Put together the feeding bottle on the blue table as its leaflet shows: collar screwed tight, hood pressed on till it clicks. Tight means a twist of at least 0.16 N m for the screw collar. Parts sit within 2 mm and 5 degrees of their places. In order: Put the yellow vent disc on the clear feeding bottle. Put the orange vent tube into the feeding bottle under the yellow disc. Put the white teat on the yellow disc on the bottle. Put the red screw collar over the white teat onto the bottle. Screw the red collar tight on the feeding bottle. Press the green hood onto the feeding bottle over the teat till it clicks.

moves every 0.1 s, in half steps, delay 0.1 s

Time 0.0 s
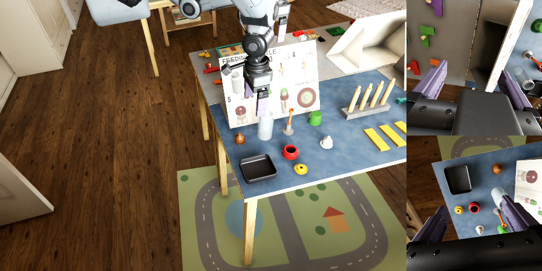C546 R526643415500600500475500597094e494519375 L559637518500600500525500403094e475606541

hold
L504490498500500497500
L511476497500500494500
L515466498500500494500
L515466498500502494500
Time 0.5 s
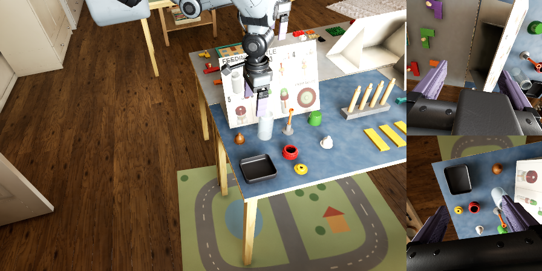C546 R526643415500600500475500597094e494519375 L561633517503600500525499403094e476604540

L511478497500502494500
L504490498
hold
hold
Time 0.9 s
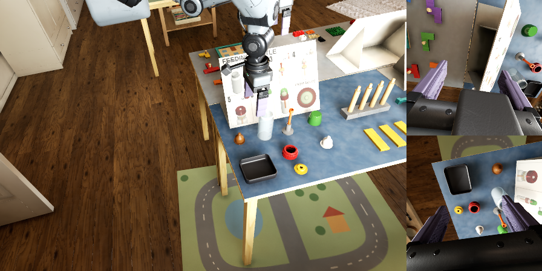C546 R526643415500600500475500597094e494519375 L562630517506600500524498403094e477603540

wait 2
B500500499
B500499494
B500496486
B500494476
B500492466
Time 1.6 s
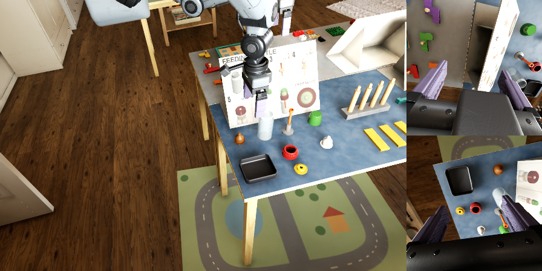C546 R524643411500600500478500598094e489519371 L563630512505600499521498402094e479603536

B500490457
B501488449
B502486442
B502484436
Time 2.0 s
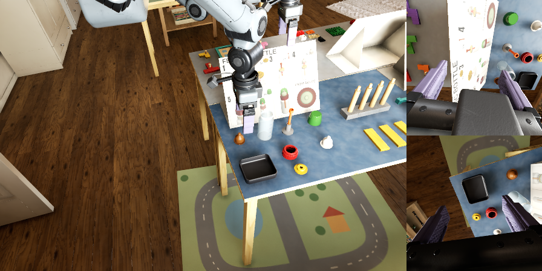C546 R513643392500600500492500600094e471519356 L566630486505600499507498400094e487603521

B502483431
B502483427
B503482424
B503482422
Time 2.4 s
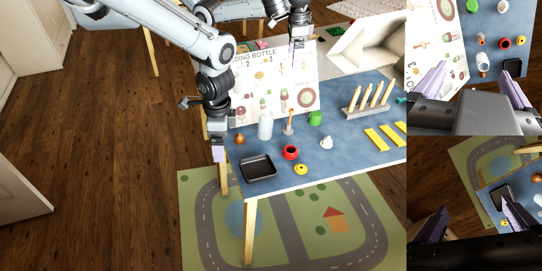C546 R491643366500600500514500599094e442519340 L564630447505600498485498401094e494603497

B503482422
B503482422
B503482425
B502482428
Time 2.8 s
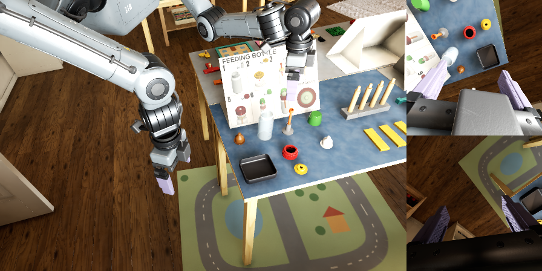C546 R461643344500600500538500593094e407519331 L551630405504600497461499408094e496603471

B502484433
B502486439
B502487445
B502488452
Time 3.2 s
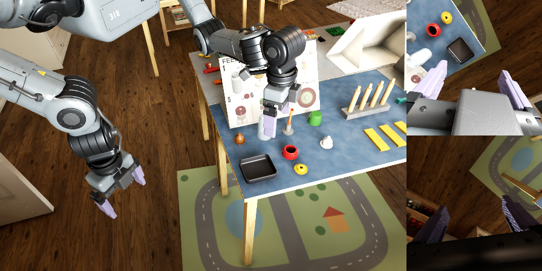C546 R433643331500600500556500583094e378519329 L533630373503600496444499417094e493603450

B502490460
B502493469
B501496479
B500498489
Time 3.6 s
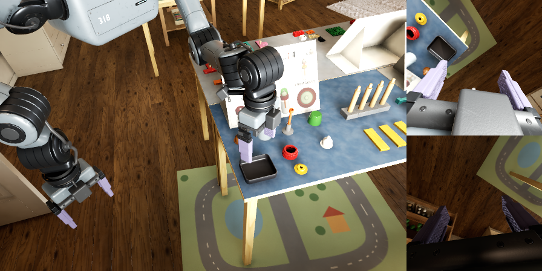C546 R416643327500600500565500576094e364519331 L520630356503600495435498424094e490603439

hold
hold
hold
hold
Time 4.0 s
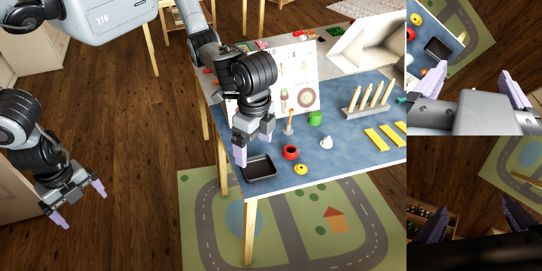C546 R414643327500600500566500575094e363519331 L519630355503600495434498425094e489603439

hold
R500504500 L500504500
R500514500e500514500 L500514500e500514500
R500530500e499530501 L500530500e500532500
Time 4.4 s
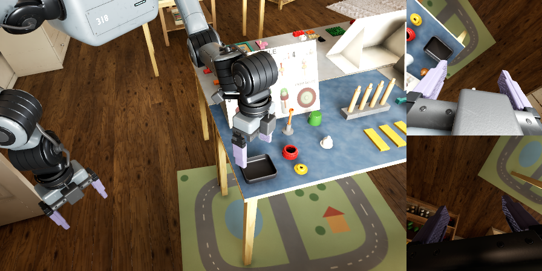C546 R414644327500600500566500575094e363520331 L519631355503600495434498425094e489604439

R499544501e500544500 L500544500e500542500
R500552500e503548497 L500550500e499544501
R501548499e503544497 L500546500e499542501
R500542500e501540499 L500542500e499540501
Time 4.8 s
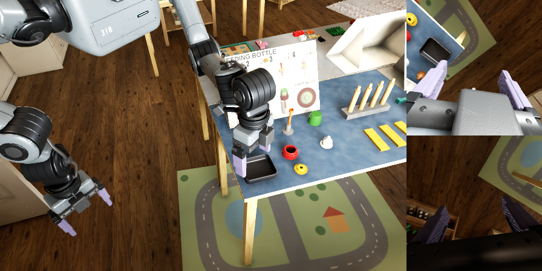C546 R414655327500600500566500575094e364530330 L519642355503600495434498425094e489614439

R500534500e499536501 L500536500e500538500
R500534500e499536501 L500536500e501538499
R500528500e494534503 L500528500e503536497
R500514500e494520503 L500512500e503522497
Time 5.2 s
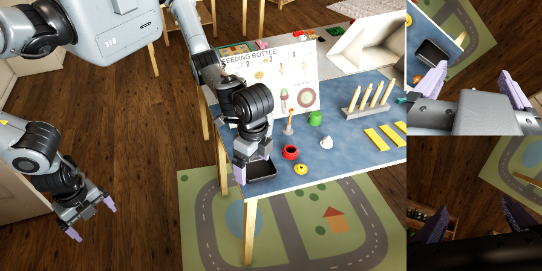C546 R414663327500600500566500575094e363538331 L519649355503600495434498425094e489623439

hold
hold
hold
hold
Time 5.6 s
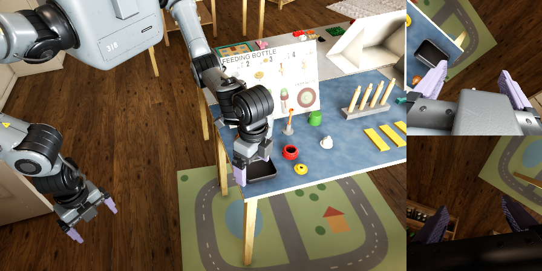C546 R414663327500600500566500575094e363539331 L519649355503600495434498425094e489623439

R509502502490488491492 L511500497496500486460
R517504502479472478500 L525496493490500472460
R524506506470460468500 L531494493487500464460
R533506508465454461500e408544522 L535492491484498458500
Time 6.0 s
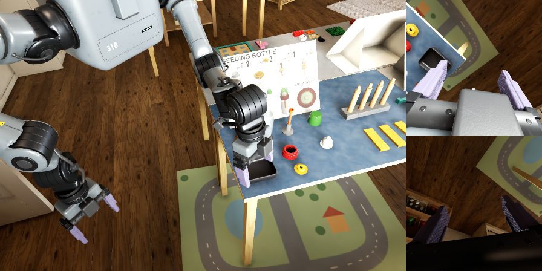C546 R417664327516598487551503586094e353543333 L523649354521597489434506425089e493626443

R540506515465452455500e416540527 L538490491479498457460
R545508519466450454500e436536523 L541488491478498456471
R546506523469450453500e458540513 L542488492476498454500
R555508531469448448500e465570506 L549486493469496451500
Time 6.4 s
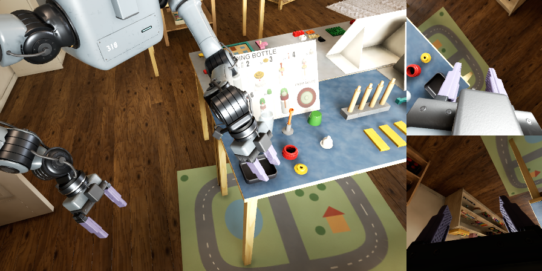C546 R427665331554581478518515597086e339552337 L532646352552581474439515422045e506627452

R566510541467444444500 L556486497462498450500
R572514554465444447500 L563490508458504454500
R580518564464448454500 L565496518456514463500
R581522568460454461500 L562506527462524474500
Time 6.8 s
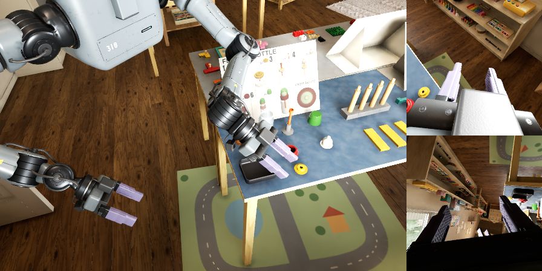C546 R443668343586550491487539591086e330580342 L546643353574547451441509420045e525619466

R580522570456458468500 L556514534469532483500
R579522571449456470500 L546522539477538493500e530510619
R577520573443452468500 L538528542486544504500e526500620
R576518577440446465500 L532536545496546513500e526484612
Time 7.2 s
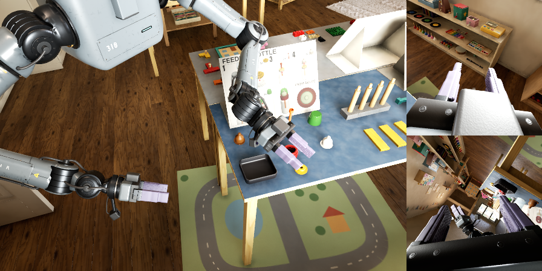C546 R461673358596526508474575561086e333609352 L556648361559531426422500438045e533620491

R573518577439440463500 L527544548507546522500
R568516577440434462500 L520552550517546529500
R562514575443430462500 L518558551524544533500
R556516572443428462500 L517560553530538535500
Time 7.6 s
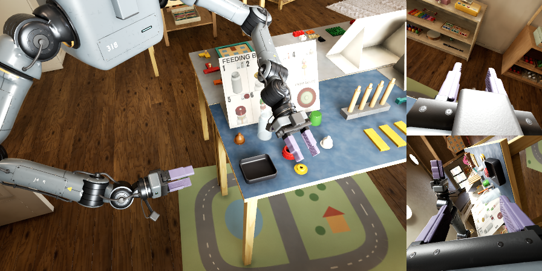C546 R477677376588511547483598509086e351624350 L561659372524548416407487467045e538612506

R553518569441428463500 L514562553536534535500
R552518568439430463500 L513568555544530532500
R550518564436434464500 L511570553551526527500e522458422
R551518563433440458500 L510570549558524520500e514452394
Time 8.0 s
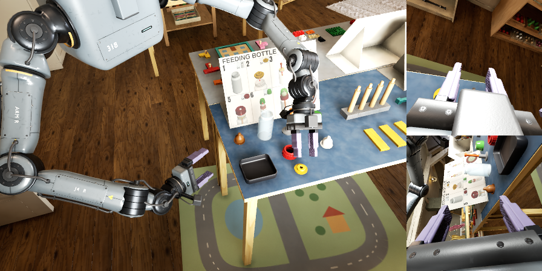C546 R489680392557520579520591463086e383622340 L564674385492574433406473482045e542604498

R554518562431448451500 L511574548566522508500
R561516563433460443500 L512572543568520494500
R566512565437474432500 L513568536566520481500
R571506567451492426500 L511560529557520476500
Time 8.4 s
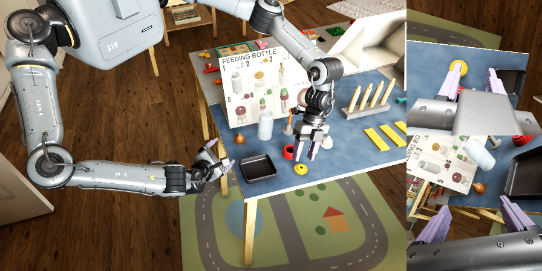C546 R503684406546540579567543440086e404617340 L568690394487596477403483485045e538597467

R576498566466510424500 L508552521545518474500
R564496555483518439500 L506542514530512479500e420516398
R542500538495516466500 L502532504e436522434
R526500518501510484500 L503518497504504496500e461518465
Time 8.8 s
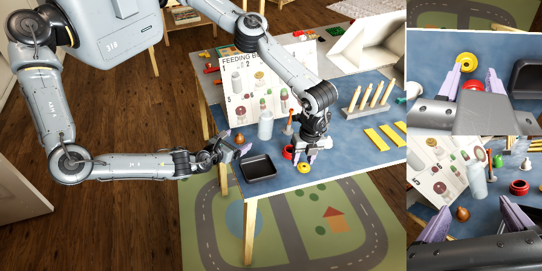C546 R517684419567528569572502430086e407626348 L569700398499600500400499491045e522600445

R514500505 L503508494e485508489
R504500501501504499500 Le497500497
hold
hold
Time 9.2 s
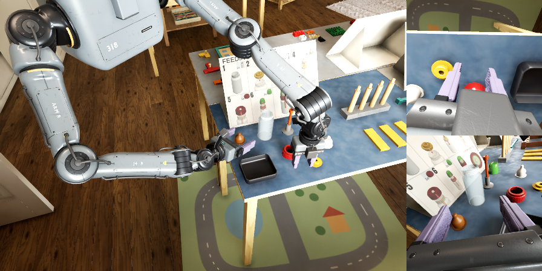C546 R519684419569526567570500428086e407628350 L570701397500600500400500493045e520600444

R500500500500500500500
hold
L507494504499496501500
R500500500 L519486512497490500500e533484527
L542482522494480497500e542482538
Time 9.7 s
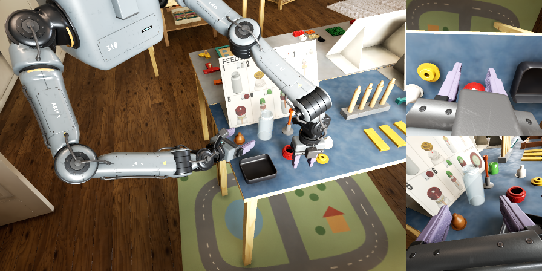C546 R518684419569526567570500428086e407628350 L570700398500600500400500491045e523599446

L563484532491472498500e525494526
L568494538490470499500
L570504536491470498500
L558508528493474496500
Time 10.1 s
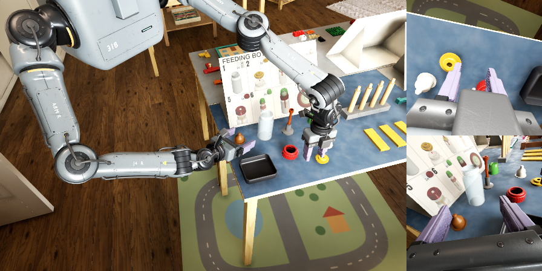C546 R519684419569526567570500428086e407628350 L584698405502600493405500470045e527599451

L538514518496482499500
L520514510497490500500
L507508504e505502507
Le506496505
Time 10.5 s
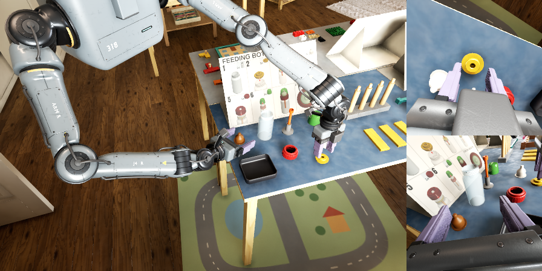C546 R519684419569526567570500428086e407628350 L591700409503600491409499459045e528601453

L503500500
hold
L500502500
hold
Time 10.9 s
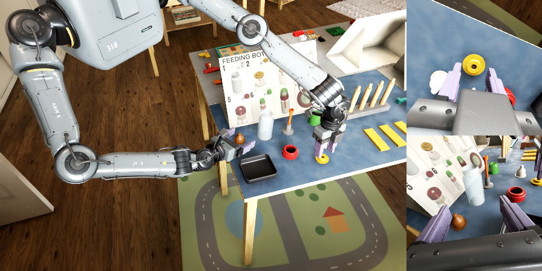C546 R519684419569526567570500428086e407628350 L592700409504599491409499459045e528601453

hold
L500508500
L500522500
L499528499
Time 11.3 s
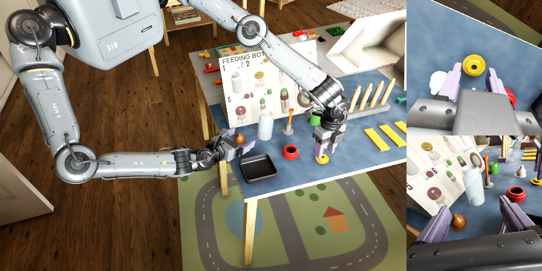C546 R519684419569526567570500428086e407628350 L592702409504599491409500459045e527603453

L499524499499500499479e499510507
L500516500e503502506
L503508500
L500504500
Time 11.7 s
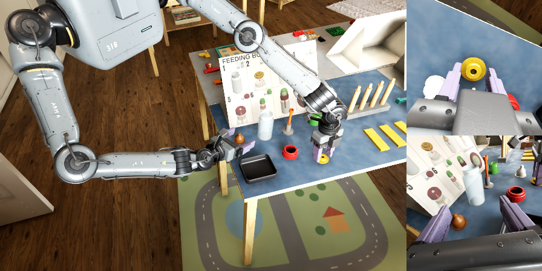C546 R519684419569526567570500428086e407628350 L592706409504599490409500459045e526606454

hold
hold
hold
hold
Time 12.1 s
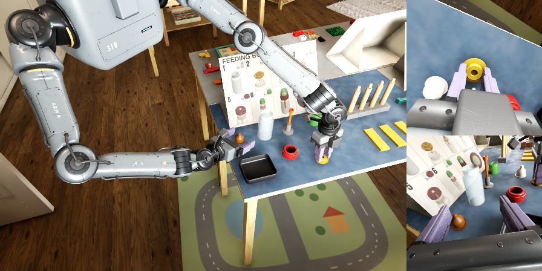C546 R519684419569526567570500428086e407628350 L592707409504599490409500459028e526606454

hold
L500498500
L500482503
L495468509501498501500e529458510
L485462514e553440540
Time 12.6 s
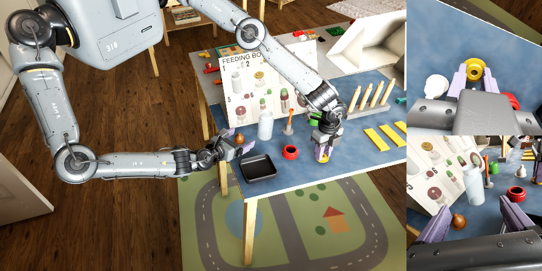C546 R519684419569526567570500428086e407628350 L592703409504599490409500458028e530601455

Re506494497 L472460516e563438568
L471456517500502500500e556452575
L470458519
L459454528
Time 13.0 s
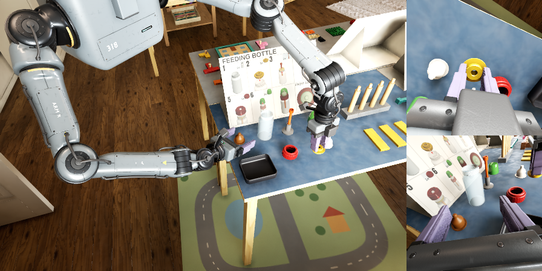C546 R519684419569526567570500428086e407627349 L586694413505599490409500459028e542589471

L447446538
L439442544
L432442546
L426446549
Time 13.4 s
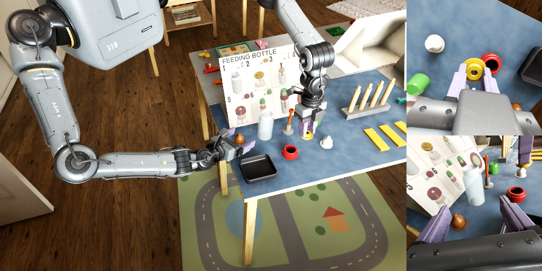C546 R519684419569526567570500428086e407627349 L573681422505599490409501459028e548580492

L426452552e505468575
L425456553e501472568
L422460556e496482567
L419474557e493488564
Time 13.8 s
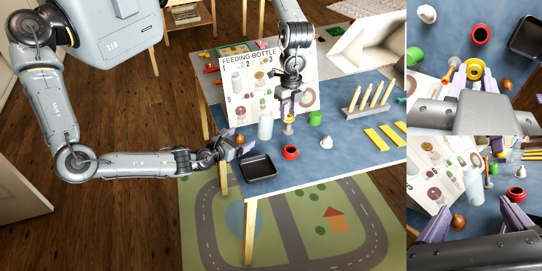C546 R519684419569526567570500428086e407627350 L556670434505599490409501459028e549574509

L422490554e493492553
L443510540e493506532
L471522520e496514513
L488522508e499510501
